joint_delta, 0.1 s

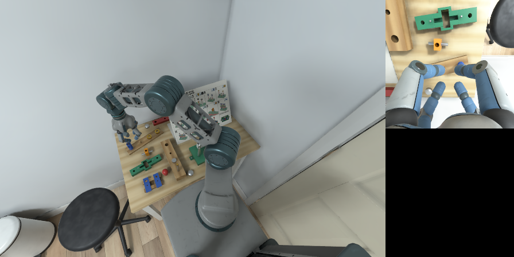R joints 35 -74 44 73 0 64 -5, 566 208 145, -1 -1 -100, 72 69 -1, 34, tips 0 -26 157, 26 0 158, 0 27 157, -26 0 157. Torso joints 589. Base. Head -28 52. Camera 6 128 794, 54 -29 -79, -47 -88 0

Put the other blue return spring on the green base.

R438551563445503488509501t500499500i500500500m500500500r500500500 B500500500 E501500
